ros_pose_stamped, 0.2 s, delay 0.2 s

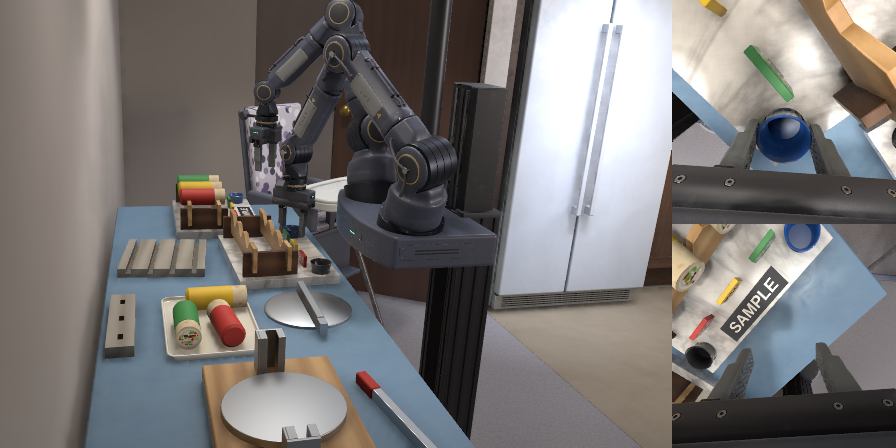R 322 -404 171, 0 0 -100, -68 -74 0, 65. L 286 -153 39, 1 1 -100, 74 -68 0, 51. Base. Camera 668 1553 590, -27 -92 -29, -96 27 6
right_pose: {position: {x: 0.3224, y: -0.4036, z: 0.1711}, orientation: {x: 0.932, y: -0.362, z: 0.000, w: 0.001}}
right_gripper: {position: 0.0650}
left_pose: {position: {x: 0.2858, y: -0.1525, z: 0.0389}, orientation: {x: -0.915, y: -0.403, z: -0.010, w: 0.004}}
left_gripper: {position: 0.0509}
base: {forward: 0.0000, left: 0.0000, turn_left: 0.000}

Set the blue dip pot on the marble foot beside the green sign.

left_pose: {position: {x: 0.2858, y: -0.1529, z: 0.0393}, orientation: {x: -0.915, y: -0.403, z: -0.010, w: 0.004}}
left_gripper: {position: 0.0648}
base: {forward: 0.0000, left: -0.0002, turn_left: 0.000}
